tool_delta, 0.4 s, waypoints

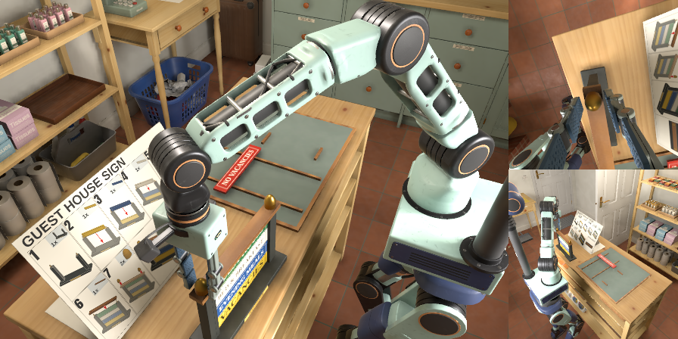R -101 644 432, 1 100 0, -89 1 45, 38. Base. Camera 860, -1 66 75, 100 1 0

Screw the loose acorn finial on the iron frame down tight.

R500500500499500398500 B500500500
